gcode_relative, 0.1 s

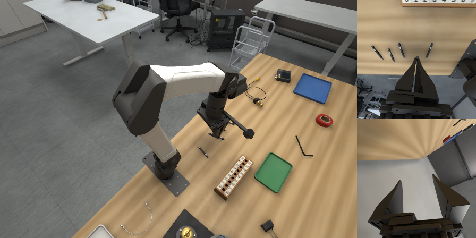R 272 -294 910, 93 5 -36, 8 93 35, 75. L 264 232 895, 5 7 -100, -99 15 -4, 5. Camera -106 55 1441, 45 46 -76, 72 -70 0

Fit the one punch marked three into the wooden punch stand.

T2 G91 G1 X-1.9 Y-9.6 Z4.7 A-4.0 B0.4 C0.3 S0.0
